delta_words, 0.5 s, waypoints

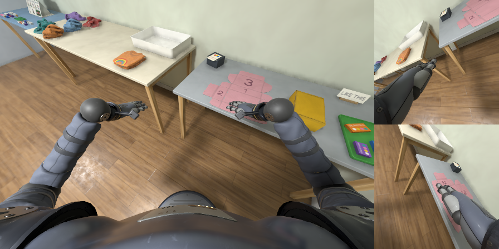R 241 472 349, 0 100 0, -14 0 99, 30, tips 56 104 75, 27 143 97, 5 153 102, -18 145 98, -39 121 88. L -238 473 350, 0 100 1, -14 1 -99, 29, tips 55 -104 75, 26 -141 100, 5 -154 102, -18 -145 98, -40 -122 87. Base. Head 0 55. Camera 1393, 0 82 58, 100 0 0

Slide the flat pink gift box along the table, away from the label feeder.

R right 3 down 2 away 2 tipaway 0 close 1t500500500i500500500m500500500r500500500l499503497 L right 3 down 1 away 3 tipnear 1t501500500i500498496m500500500r500500500l500498498 B624485354
